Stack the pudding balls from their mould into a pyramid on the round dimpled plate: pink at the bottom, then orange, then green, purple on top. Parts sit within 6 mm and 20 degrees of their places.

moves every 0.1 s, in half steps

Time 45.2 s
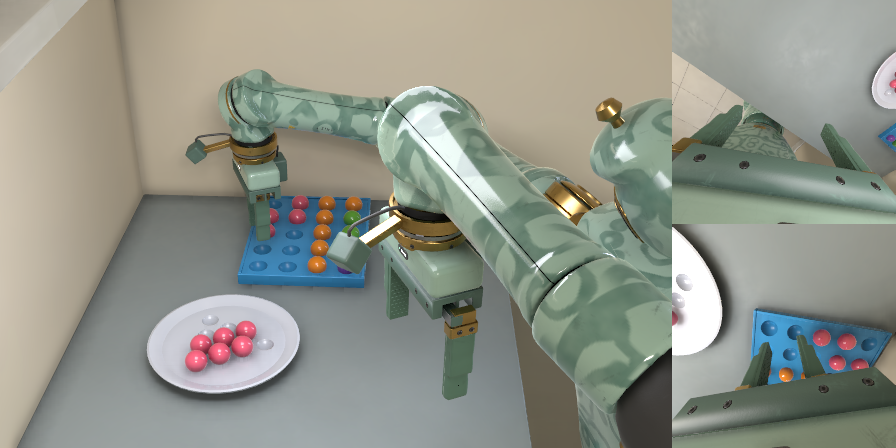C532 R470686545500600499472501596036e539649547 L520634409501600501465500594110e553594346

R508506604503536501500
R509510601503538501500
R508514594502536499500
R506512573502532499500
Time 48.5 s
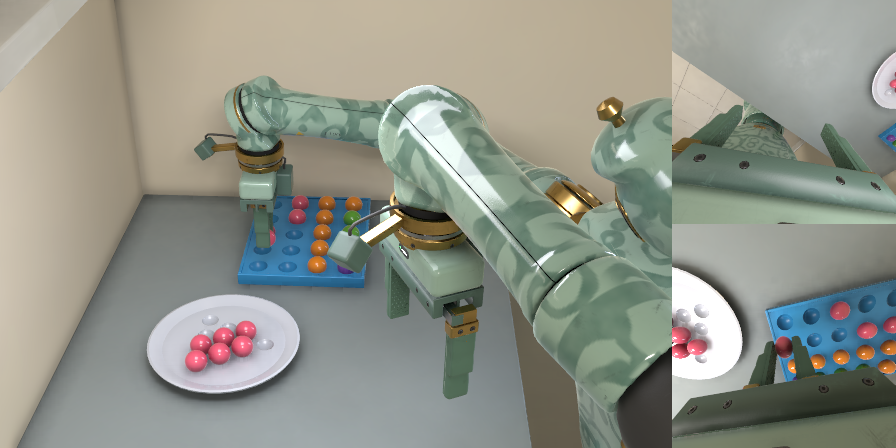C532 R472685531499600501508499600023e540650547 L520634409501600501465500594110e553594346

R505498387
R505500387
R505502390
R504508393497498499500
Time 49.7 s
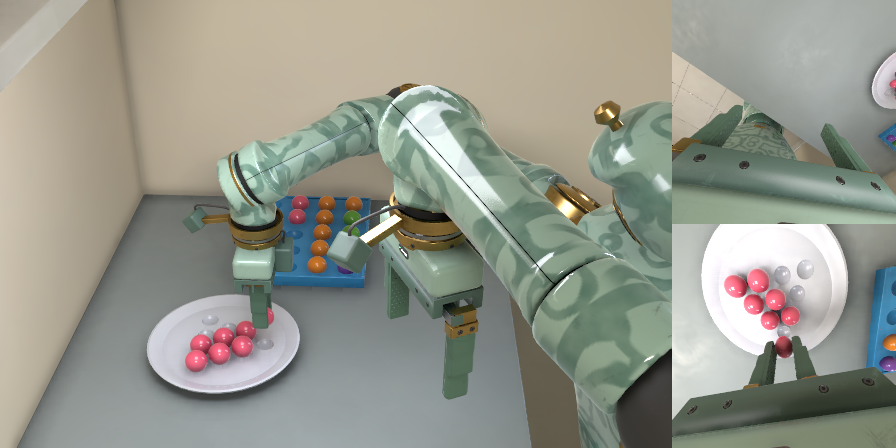C532 R473688490500600500507500600023e525637540 L520635409501600501465500594110e553594346

R502516499
R500534500
R500540500498502501500
R503534501
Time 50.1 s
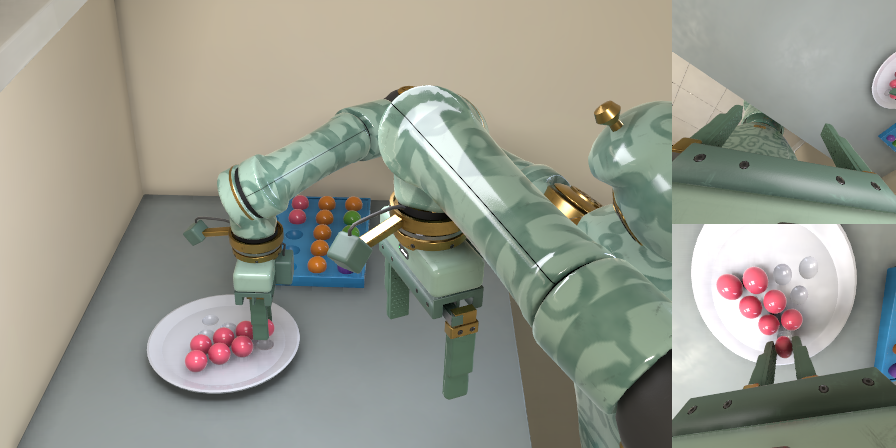C532 R473694490500600500508500600023e526639540 L520635409501600501465500594110e553594346

R503522501500500500500
R500512500500500500513
hold
hold
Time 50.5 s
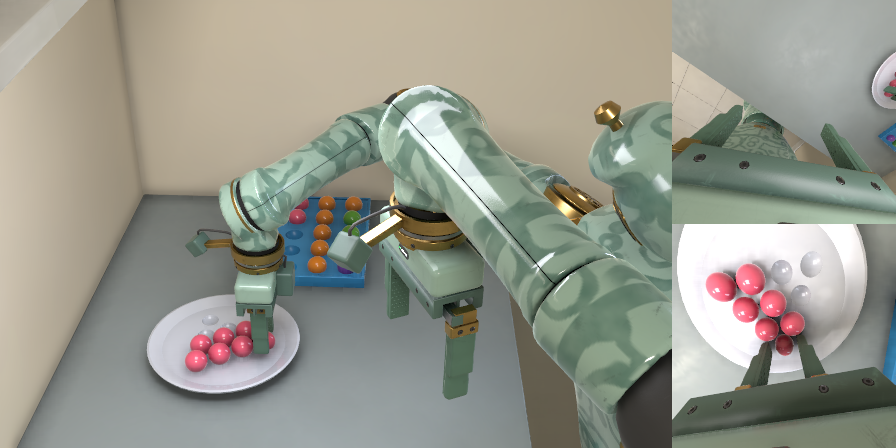C532 R473697490500600500508500600036e526639540 L520634409501600501465500594110e553594346

hold
hold
hold
R502482499
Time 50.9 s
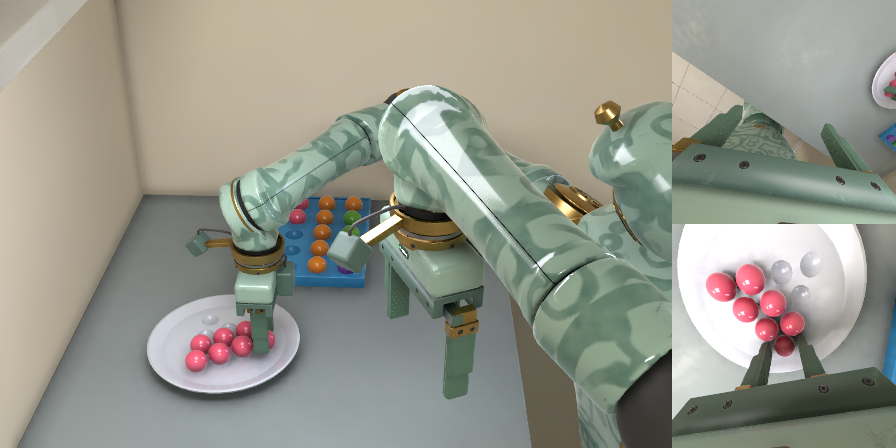C532 R473697490500600500508500600036e526639540 L520634409501600501465500594110e553594346

R501462504
R501446526500504500500
R499442552500508500500
R498462579500510500500
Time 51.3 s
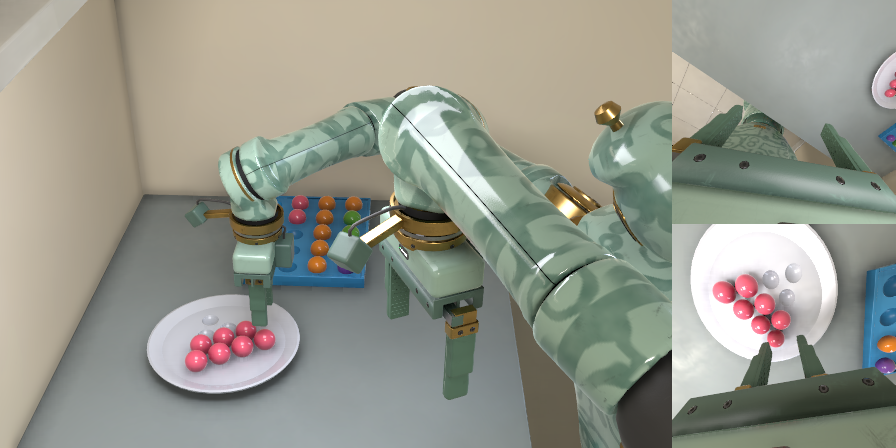C532 R473687495499600499511501599036e529640542 L520634409501600501465500594110e553594346

R497486599502512499500
R497502609502512499500e538534520
R495504610502510499500e534528518
R498504610502510499500e529522514
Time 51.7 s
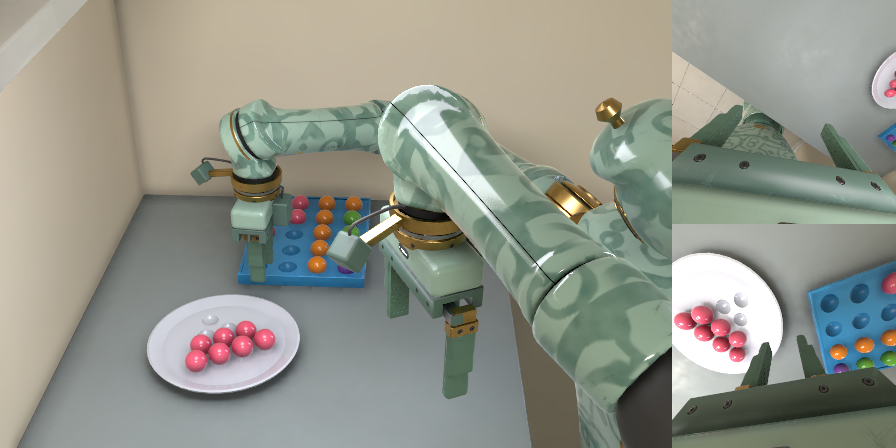C532 R472685517500600499519501598036e537647546 L520634409501600501465500594110e553594346

R498506610502510499500e526518509
R495506610503510501500
R497506609503512501500
R499512608503512501500
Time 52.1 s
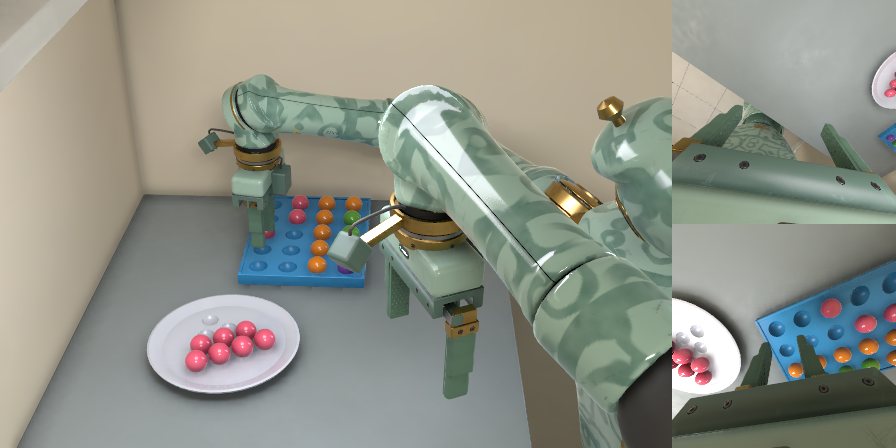C532 R471687541500600499527501596036e541650547 L520634409501600501465500594110e553594346

R497516599500510500500
R497512577500508500500
R499508552503508501500
R501504526
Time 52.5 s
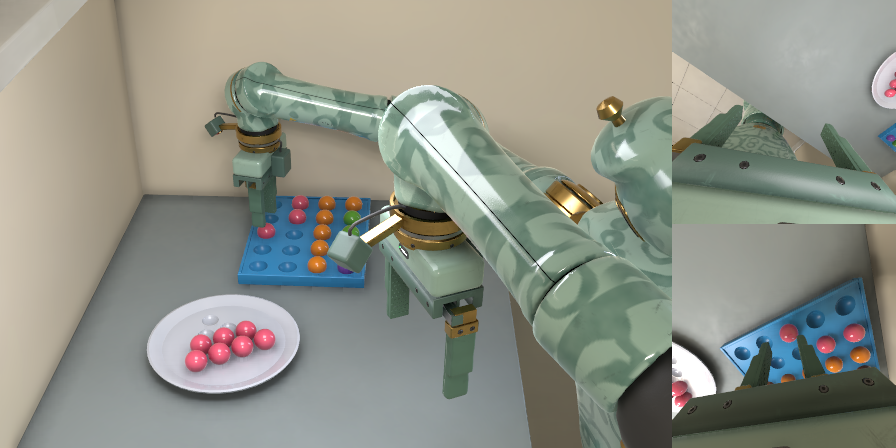C532 R470690558500600499533501594036e540650547 L520634409501600501465500594110e553594346

hold
hold
hold
R500514500
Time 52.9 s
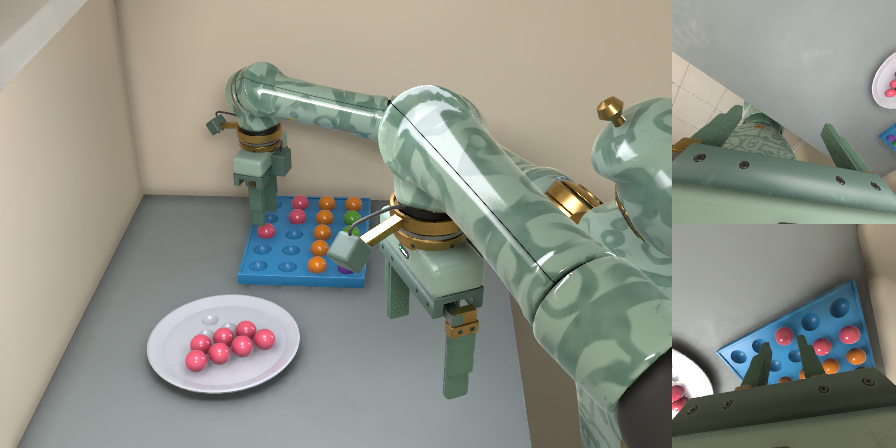C532 R470690559500600500534500594036e540650547 L520634409501600501465500594110e553594346

R501530502
R501534502
R500528500500500500497
R500518500500500500496
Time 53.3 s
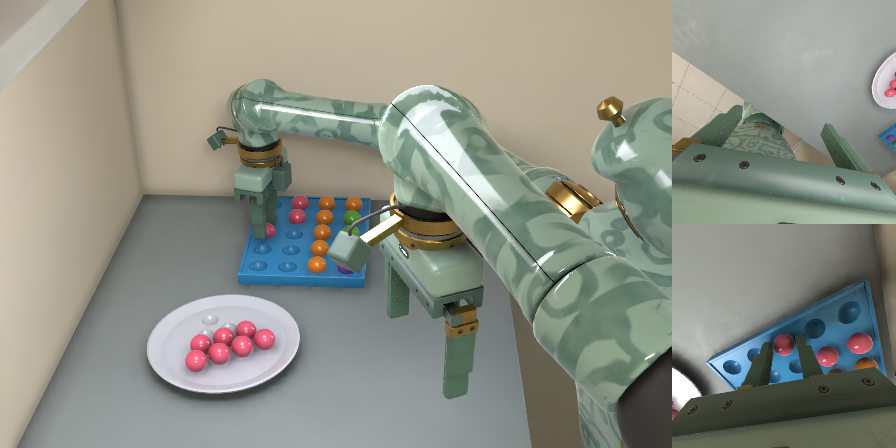C532 R470697559500600500534500594032e541651547 L520634409501600501465500594110e553594346

R500510500
R502504499501500502497
R502500499
R502498499500500500497
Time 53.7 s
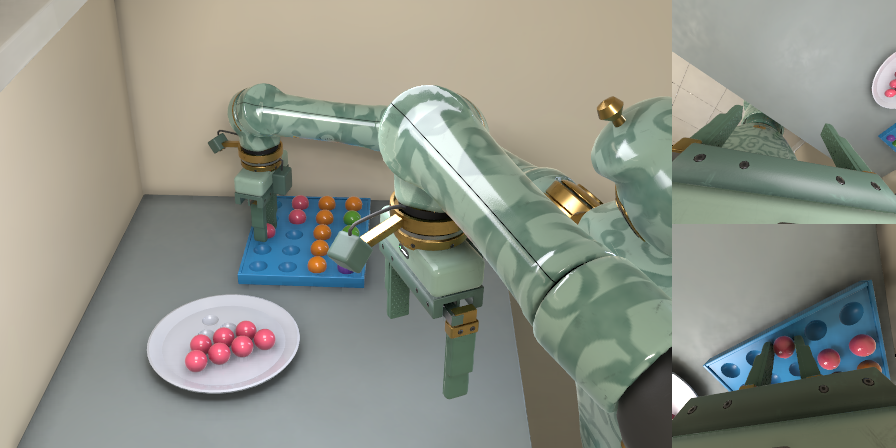C532 R470698559500600500534500594029e541652548 L520634409501600501465500594110e553594346

hold
hold
hold
R500480500500500500497
R499460496500504500496
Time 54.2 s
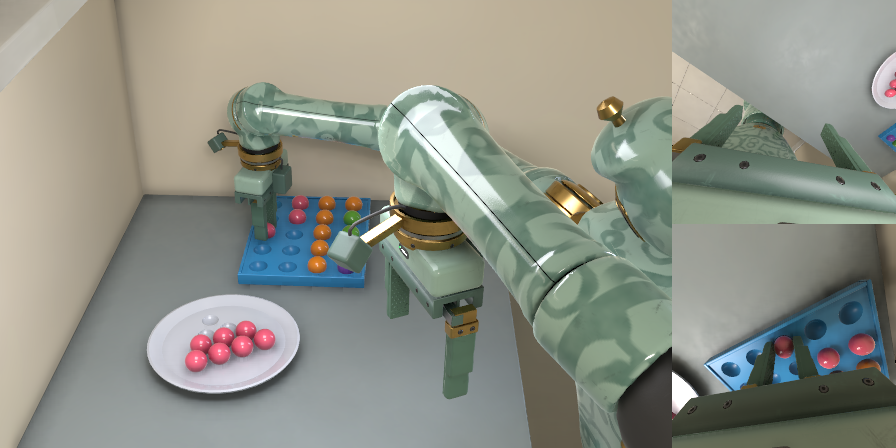C532 R470697559500600500534500594026e541651548 L520634409501600501465500594110e553594346

R496444473500516500500
R490438444500528500500
R486458415500534500500
R483482398500536500500
